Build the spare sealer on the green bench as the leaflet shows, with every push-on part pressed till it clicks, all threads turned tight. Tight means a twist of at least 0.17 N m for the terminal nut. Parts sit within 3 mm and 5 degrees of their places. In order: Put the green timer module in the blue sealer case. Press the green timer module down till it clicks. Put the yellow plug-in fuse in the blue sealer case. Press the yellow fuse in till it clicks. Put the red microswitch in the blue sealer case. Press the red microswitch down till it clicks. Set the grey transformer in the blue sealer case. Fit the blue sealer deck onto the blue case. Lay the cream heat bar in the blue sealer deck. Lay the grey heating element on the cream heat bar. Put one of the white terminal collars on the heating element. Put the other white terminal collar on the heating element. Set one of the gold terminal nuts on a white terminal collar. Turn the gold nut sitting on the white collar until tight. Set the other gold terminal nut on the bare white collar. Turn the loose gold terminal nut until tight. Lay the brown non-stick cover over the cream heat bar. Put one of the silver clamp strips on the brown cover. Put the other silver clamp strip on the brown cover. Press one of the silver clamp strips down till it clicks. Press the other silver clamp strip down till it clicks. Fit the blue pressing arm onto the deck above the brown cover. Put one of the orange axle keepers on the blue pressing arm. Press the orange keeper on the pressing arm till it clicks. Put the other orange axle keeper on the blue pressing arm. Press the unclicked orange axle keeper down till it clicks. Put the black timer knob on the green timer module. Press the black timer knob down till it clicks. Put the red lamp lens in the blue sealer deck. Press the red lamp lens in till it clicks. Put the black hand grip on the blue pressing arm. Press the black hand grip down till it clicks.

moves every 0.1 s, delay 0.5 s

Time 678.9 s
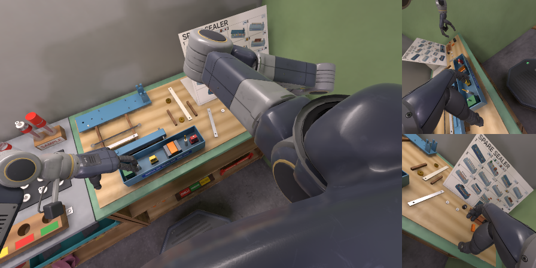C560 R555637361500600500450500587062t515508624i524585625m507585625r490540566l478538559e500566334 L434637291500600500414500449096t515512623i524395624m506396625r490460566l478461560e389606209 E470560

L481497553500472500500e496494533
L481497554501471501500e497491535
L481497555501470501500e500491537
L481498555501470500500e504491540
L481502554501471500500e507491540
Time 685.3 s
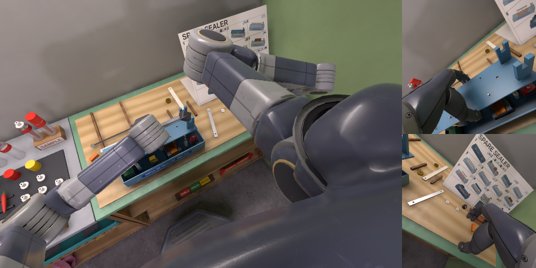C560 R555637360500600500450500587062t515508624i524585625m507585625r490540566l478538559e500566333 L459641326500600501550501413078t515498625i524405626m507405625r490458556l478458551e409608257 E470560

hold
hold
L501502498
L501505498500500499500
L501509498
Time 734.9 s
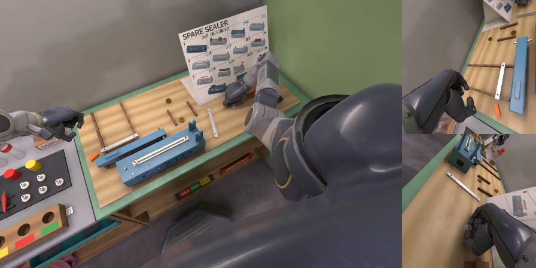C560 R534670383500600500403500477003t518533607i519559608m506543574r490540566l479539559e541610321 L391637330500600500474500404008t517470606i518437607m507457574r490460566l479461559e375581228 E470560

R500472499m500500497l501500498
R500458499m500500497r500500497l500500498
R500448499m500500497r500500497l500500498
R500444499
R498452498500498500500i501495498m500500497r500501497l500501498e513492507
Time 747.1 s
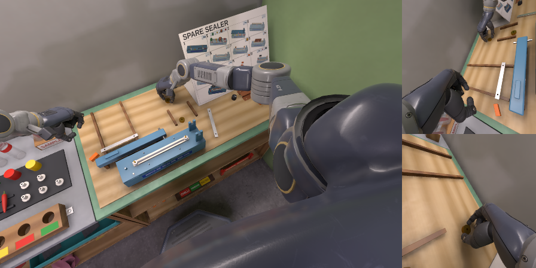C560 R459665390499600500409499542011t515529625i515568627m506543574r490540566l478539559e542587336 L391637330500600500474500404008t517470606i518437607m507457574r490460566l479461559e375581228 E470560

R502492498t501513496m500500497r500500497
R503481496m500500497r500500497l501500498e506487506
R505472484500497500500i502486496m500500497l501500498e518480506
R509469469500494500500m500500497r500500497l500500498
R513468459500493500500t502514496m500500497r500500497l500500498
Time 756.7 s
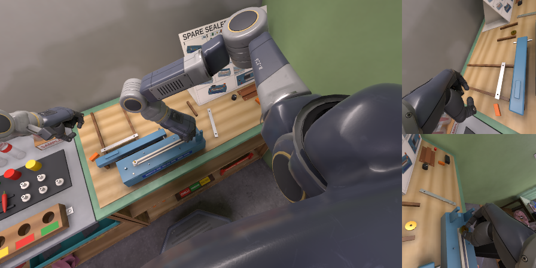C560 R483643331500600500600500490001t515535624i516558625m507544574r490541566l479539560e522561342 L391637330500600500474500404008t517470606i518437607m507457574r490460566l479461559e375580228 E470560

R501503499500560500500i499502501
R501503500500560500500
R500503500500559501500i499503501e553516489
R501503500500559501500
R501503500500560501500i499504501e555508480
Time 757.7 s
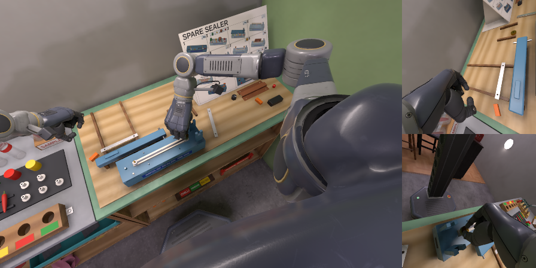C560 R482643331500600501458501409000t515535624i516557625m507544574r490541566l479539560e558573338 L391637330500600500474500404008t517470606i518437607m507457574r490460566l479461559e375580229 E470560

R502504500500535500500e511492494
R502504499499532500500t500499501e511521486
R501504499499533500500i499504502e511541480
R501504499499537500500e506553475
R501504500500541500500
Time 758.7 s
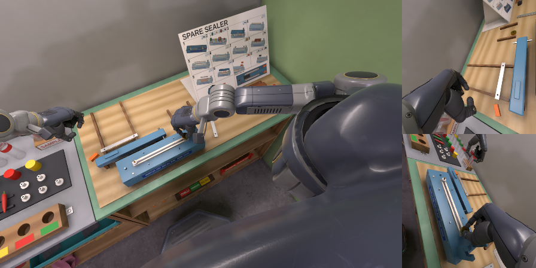C560 R482643331500600500409500541000t515536625i516558626m507544574r490541566l479539560e585580320 L391637330500600500474500404008t517470606i518437607m507457574r490460566l479461559e375580229 E470560

R502503500500520500500i499503501
R502503499
Rt502498500i500499500
hold
R501502500i500497499
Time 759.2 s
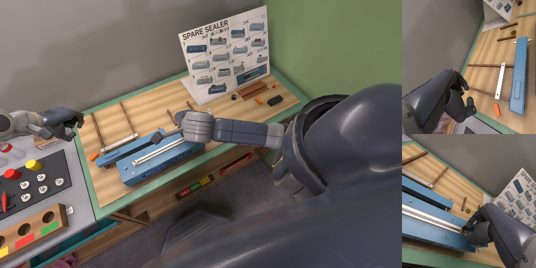C560 R482643332500600500472500596001t514536625i516560626m507544574r490541566l479539560e568611309 L391637330500600500474500404008t517470606i518437607m507457574r490460566l479461559e375580229 E470560

R501498500i500497499
R501496500499496500500i500496499
R501496500499483500500t501501500i501496499
R501497500500469500500t500507498i501493498m500499499r500500499l500500499
R501499500500455500500t499501500i500499500m500499500r500499500l500501500e545458513
R501500499499448501500i499502501
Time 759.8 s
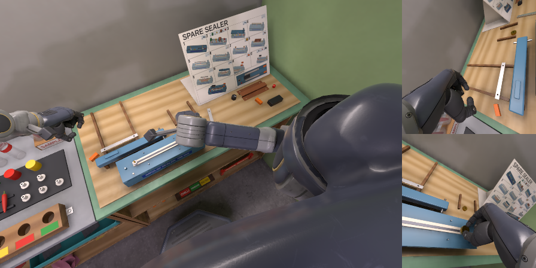C560 R482644332500600501483499598003t514535624i515562626m507544574r490541566l479539560e563615307 L391637330500600500474500404008t517470606i518437607m507457574r490460566l479461559e375580229 E470560

R502500499499450501500i499504501r500500501
R501499499499455501500
R500499499500459501500l500499500
R500498500500463501500
R500498501500465501500
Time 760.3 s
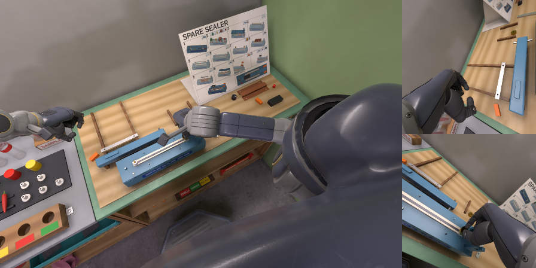C560 R482642332501600500442501581000t516538623i516555624m507543573r490540566l479539559e575604311 L391637330500600500474500404008t517470606i518437607m507457574r490460566l479461559e375580229 E470560

R500499501499465501500e489494511
R500499500499462501500e486522504
R499499498500458501500
R500499498500453501500
R500500499500447500500
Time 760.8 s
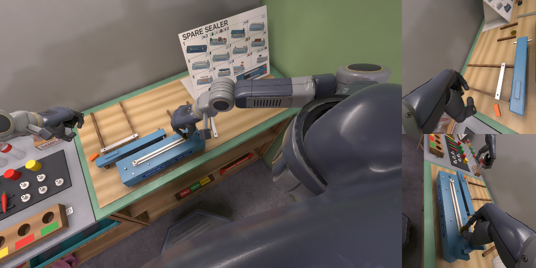C560 R483642331502600501401501511000t515535624i516558625m507543574r490540566l479539560e584574323 L391637330500600500474500404008t517470606i518437607m507457574r490460566l479461559e375580228 E470560

R500500499500444500500e450496526
R500500498500442500500
R501499499500442500500e443486521
R501499499500442500500e443479517
R501499500501443500500
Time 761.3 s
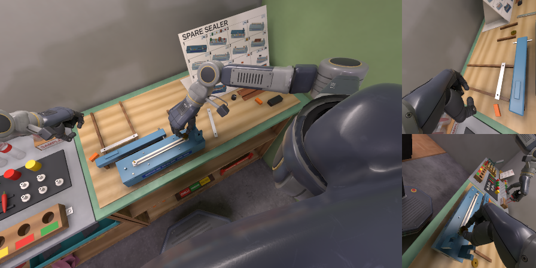C560 R482642331500600500420500440001t515535624i516558625m507543574r490540567l479539560e574578329 L391637330500600500474500404008t517470606i518437607m507457574r490460566l479461559e375580228 E470560

R501500500501443500500e453487505
R501500499500442500500
R502499499500442500500e465486500
R501500499500448500500
R501502500501458500500
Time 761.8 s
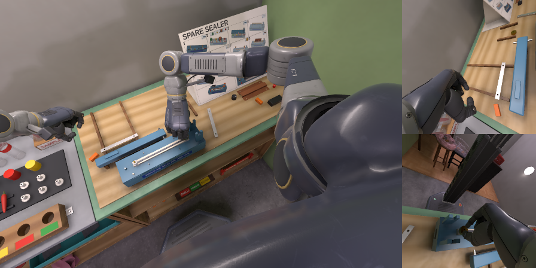C560 R483642331499600499516500401001t515535624i516558625m507543574r490540567l479539560e546573340 L391637330500600500474500404008t517470606i518437607m507457574r490460566l479461559e375580228 E470560

R501504499500472500500
R501505499500487500500
R501505499500505500500
R501504499500522500500
R501504500500538500500t501500500
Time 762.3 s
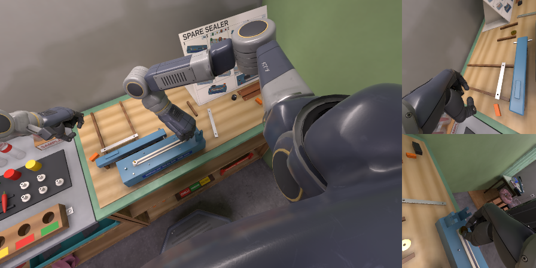C560 R483642331500600499594500466001t515535624i516558625m507543574r490540567l479539560e527566342 L391637330500600500474500404008t517470606i518437607m507457574r490460566l479461559e375580228 E470560

R501504500500550501500e521517500
R501504499500557501500i500501501e530517499
R501504499500559500500e535515498
R501504500500559500500t502500500e542516495
R501504500500560501500e550518491
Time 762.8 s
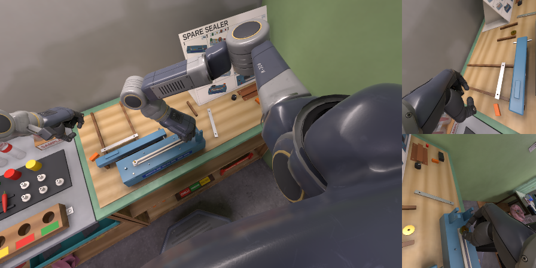C560 R483644332500600500597500477000t514535624i516558625m507543574r490540567l479539560e525567342 L391637330500600500474500404008t517470606i518437607m507457574r490460566l479461559e375580229 E470560

R501504500500560501500t502500500i499503501e553516487
R501504501500560500500e554514482
R501504501500560500500i499504501e553513477
R501504501500559500500e552511473
R501504501500557500500i499504501e546508472
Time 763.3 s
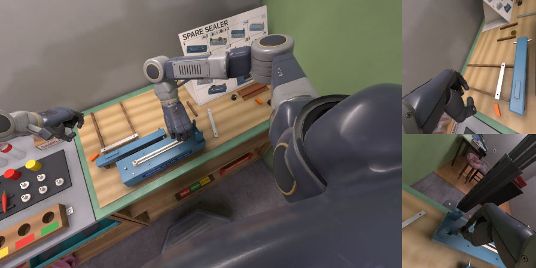C560 R483643331500600500533500406000t514535624i516557625m507543574r490540567l479539560e542574341 L391637330500600500474500404008t517470606i518437607m507457574r490460566l479461559e375580229 E470560

R501504501500552500500t500499501e537501476
R502505500500548500500i499504501e529505476
R502505500500546500500e522527468
R502505500499545500500i499504501e514537466
R502505500499545500500e505539468
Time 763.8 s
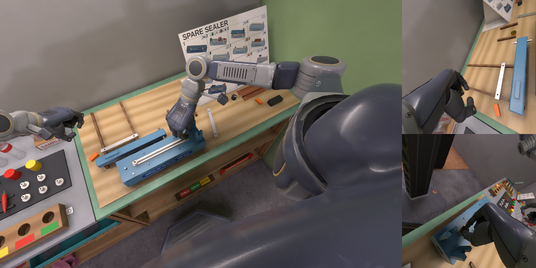C560 R482643331500600501431501427000t516536624i516557625m507543574r490540567l479539560e570580331 L391637330500600500474500404008t517470606i518437607m507457574r490460566l479461559e375580229 E470560

R501505500500546500500i499504501e495544468
R501505500500548500500
R501505500499552500500t499498500i499504501
R501505501499556500500
R501504501499551500500
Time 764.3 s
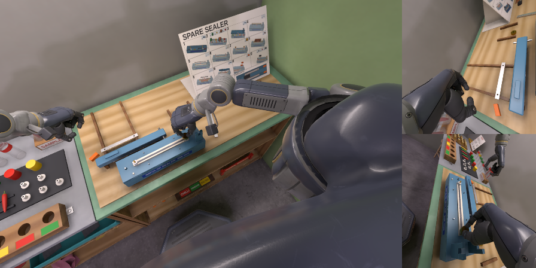C560 R483643332500600500400500508000t516536625i516558625m507543574r490540567l479539560e584589316 L391637330500600500474500404008t517470606i518437607m507457574r490460566l479461559e375581229 E470560

R501504500500541500500
R502504499500526499500t500498500i499505501
R502504499
R502504500499503500500t501498500
hold
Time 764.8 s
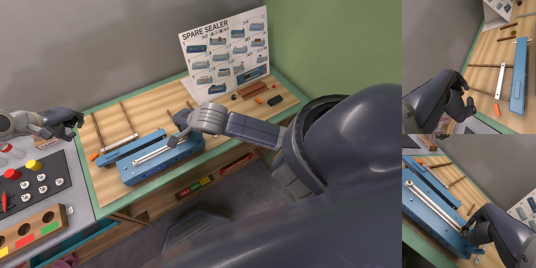C560 R482643332500600500446500584000t515536624i516558625m507543574r490540567l479539560e572615299 L391637330500600500474500404008t517470606i518437607m507457574r490460566l479461559e375580229 E470560

Rt501500500
hold
R502503500
R501499500
R501496500499495500500t500501500
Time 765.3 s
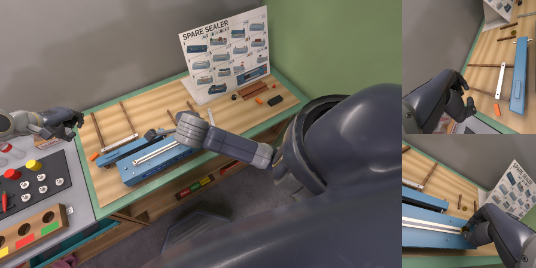C560 R483644332500600501482499598001t514534624i516558625m507543574r490540567l479539560e559624293 L391637330500600500474500404008t517470606i518437607m507457574r490460566l479461559e375580229 E470560

R500496500499482500500i500501500
R501497500500467500500i501497499e537477516
R501499499500454500500
R502500498499447501500
R502500499499448501500i500499500
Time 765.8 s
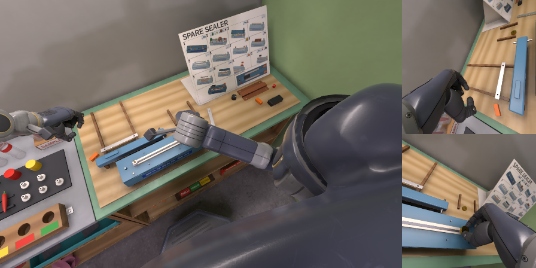C560 R482643332500600500482500598003t515534624i515562626m507543574r490540567l479539560e559624293 L391637330500600500474500404008t517470606i518437607m507457574r490460566l479461559e375580229 E470560

R501499499499451501500
R500499499499453501500
R500498500500454501500e499466529
R499498501500454501500
R499499500499452501500
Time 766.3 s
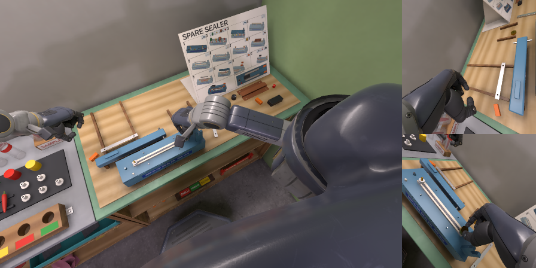C560 R482643331502600500419501558001t515535624i516559625m507543574r490540567l479539560e577609302 L391637330500600500474500404008t517470606i518437607m507457574r490460566l479461559e375580229 E470560

R500499499499449501500
R500499498499446501500
R500499499500443501500e453490531
R500500499500442501500
R500500499500442500500e446484525
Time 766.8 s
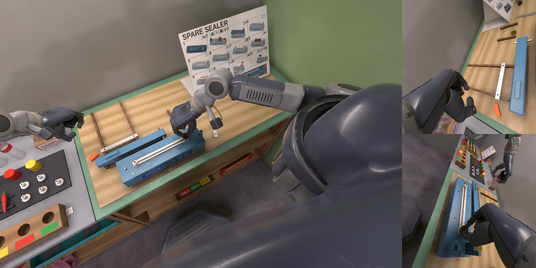C560 R483642332501600501403502474001t515535624i516559626m507543574r490540567l479539560e582588318 L391637330500600500474500404008t517470606i518437607m507457574r490460566l479461559e375580228 E470560

R501499498500443500500
R501499499501443500500e449484514
R501500499501442500500e450475512
R501500500500442500500e453471509
R501499500500443500500e459468505
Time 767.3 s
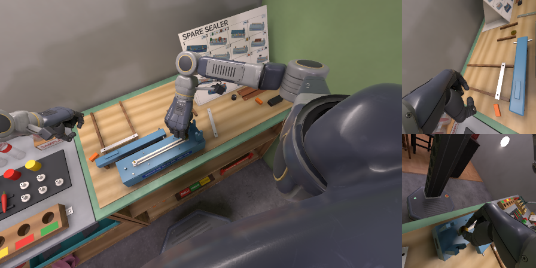C560 R483642331500600500474500403001t515535624i516559626m507543574r490540567l479539560e561584333 L391637330500600500474500404008t517470606i518437607m507457574r490460566l479461559e375580228 E470560

R501500499500445500500e465473501
R501501499500454500500
R501503499500465500500
R501505499500481500500
R501506499500498500500e495501499
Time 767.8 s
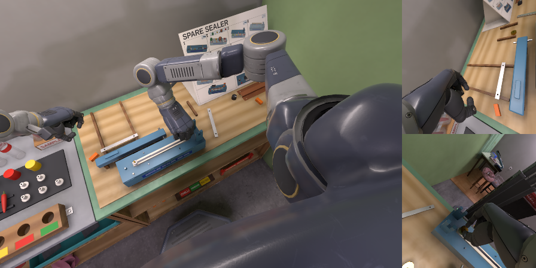C560 R483642331500600500574500433001t515535624i516559626m507543574r490540567l479539560e534571341 L391637330500600500474500404008t517470606i518437607m507457574r490460566l479461559e375580228 E470560

R501504499500516500500e501504500
R501504499500531500500e508511500
R500504499500545501500e518515501
R500504499500555501500e526515501
R501504500500559501500t501501500e534516500
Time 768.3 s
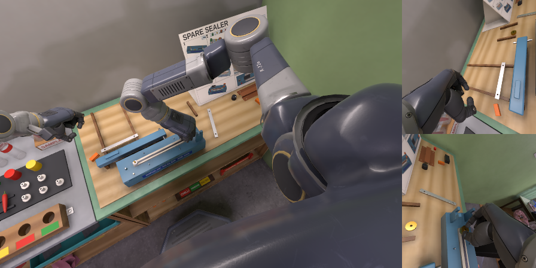C560 R483644331500600500600500491001t515535624i516558625m507543574r490540567l479539560e524564342 L391637330500600500474500404008t517470606i518437607m507457574r490460566l479461559e375581228 E470560

R501504500500560501500e543517497
R500504500500560501500i499501501e548521493
R500504500500559501500e552522488
R500504500500559501500e555518484
R500505501500560500500e554514480
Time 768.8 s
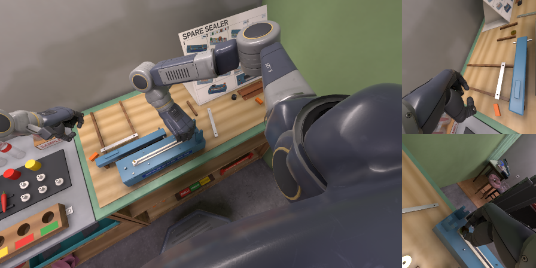C560 R483643331500600500568500427001t514535624i516558625m507543574r490540567l479539560e530567342 L391637330500600500474500404008t517470606i518437607m507457574r490460566l479461559e375580229 E470560

R500505501500560500500i499503500e555510475
R501505502500558500500e550507473
R501504502500552501500e540501476
R501504501500546501500t501500501i499503501e529495482
R502505501500543500500e522493486
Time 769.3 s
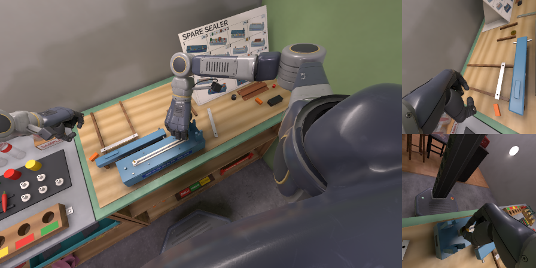C560 R483643331500600500467501406000t515535624i516557625m507543574r490540567l479539560e556576338 L391637330500600500474500404008t517470606i518437607m507457574r490460566l479461559e375580229 E470560

R502505501499541500500e518511481
R502505500499540500500i499503501e514531475
R502505500499541500500e507542472
R502506500500543499500e498550470
R501505500500545499500t501498500
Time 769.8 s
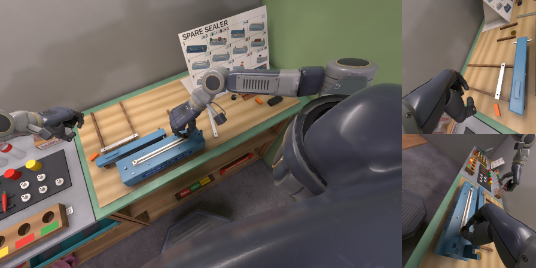C560 R482644332500600501404500473000t515536624i516558625m507543574r490540567l479539560e579577326 L391637330500600500474500404008t517470606i518437607m507457574r490460566l479461559e375580229 E470560

R501505501499550500500
R501505501499556500500t501497500
R501505500499552500500i499503501
R501504500500543500500
R502504500500528500500
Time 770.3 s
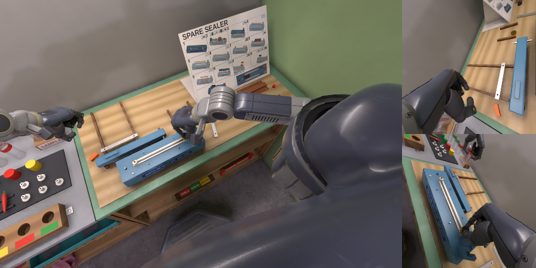C560 R482644332500600501411500547000t515537625i516559625m507543574r490540567l479539560e585591314 L391637330500600500474500404008t517470606i518437607m507457574r490460566l479461559e375580229 E470560

R502504499499512500500
hold
Ri499504501
Rt501499500
hold
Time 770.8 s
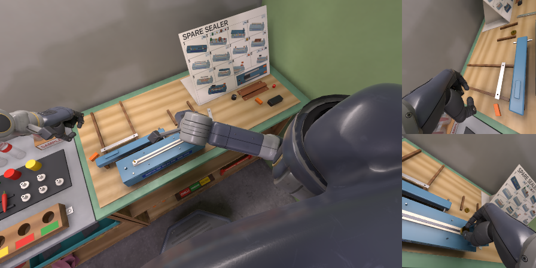C560 R482644332500600501477499597000t515535624i516558625m507543574r490540567l479539560e564618300 L391637330500600500474500404008t517470606i518437607m507457574r490460566l479461559e375580229 E470560

R502503500
R502500500
R502496500499497500500
R501496501500484500500t499501500e517488509
R501497501500469500500i500499500e535476513
R501499499499455500500i500498499
R501500498499447500500i501497499
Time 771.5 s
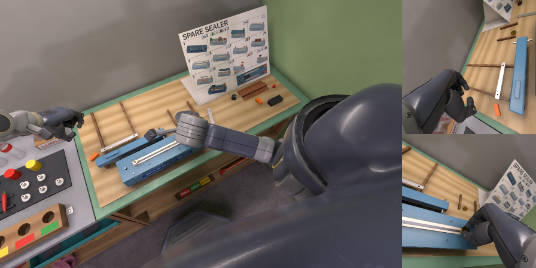C560 R482644332500600501482499598001t516535624i516558626m507543574r490540567l479539560e561620299 L391637330500600500474500404008t517470606i518437607m507457574r490460566l479461559e375580229 E470560

R502500498499449501500i500498499
R501499499499453501500
R500499500499455501500
R500498501500458501500
R500498501500459502500
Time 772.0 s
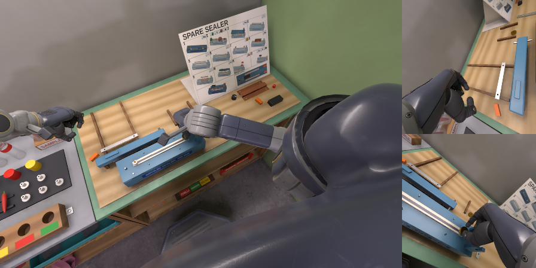C560 R482642332501600500442501581001t515535624i515560626m507543574r490540567l479539560e574611304 L391637330500600500474500404008t517470606i518437607m507457574r490460566l479461559e375580229 E470560

R500499500499457501500
R500499499499455501500
R500499498500452501500
R500500498500447501500
R500500499500443500500e451493528
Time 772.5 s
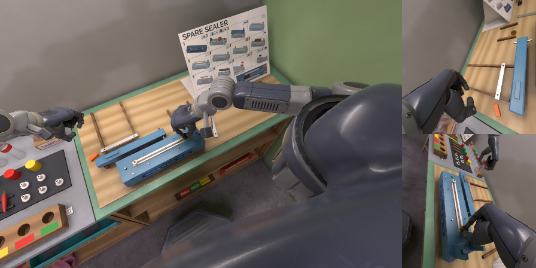C560 R483643331502600501400502506001t515535624i516558625m507543574r490540567l479539560e584584319 L391637330500600500474500404008t517470606i518437607m507457574r490460566l479461559e375580228 E470560

R500499499500442500500
R500499499500442500500e444486522
R501499499500443500500
R501500499500443500500e448484512
R501500499501442500500
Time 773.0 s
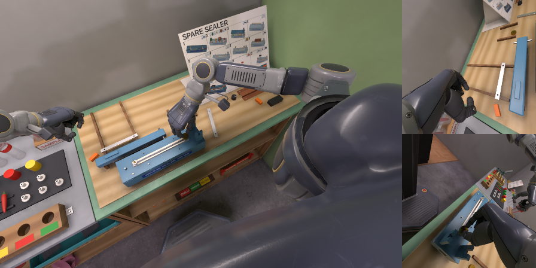C560 R483642331500600500432500426001t515535624i516558625m507543574r490540567l479539560e570582330 L391637330500600500474500404008t517470606i518437607m507457574r490460566l479461559e375580228 E470560

R501499499501442500500e458482504
R501500499500443500500e461473503 L501499499
R501500500500447500500
R501501500500456500500
R501503499500470500500
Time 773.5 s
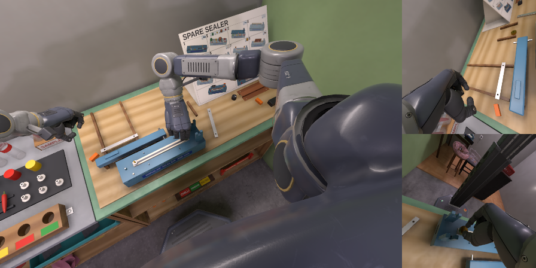C560 R483642331499600500534500406001t515535624i516558625m507543574r490540567l479539560e542575340 L391637330500600500474500404008t517470606i518437607m507457574r490460566l479461559e375580228 E470560

R501506499500486500500
R501506499500504500500
R501504499500521500500
R501504499500536500500
R501504500500549501500e519515500
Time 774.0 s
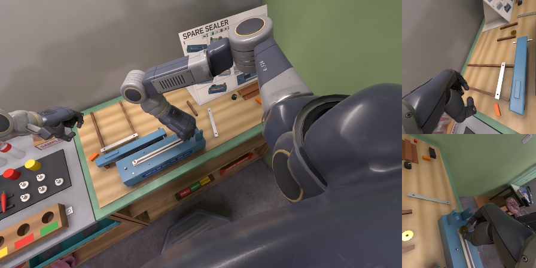C560 R483642331500600500598500479001t515535624i516558625m507543574r490540567l479539560e526565342 L391637330500600500474500404008t517470606i518437607m507457574r490460566l479461559e375580228 E470560

R500504500500556501500i500501501e528516499
R501504499500559500500e534517498
R501504500500560500500e543518495
R500504500500559501500t501501500e548517492
R500504500500559501500e553516487
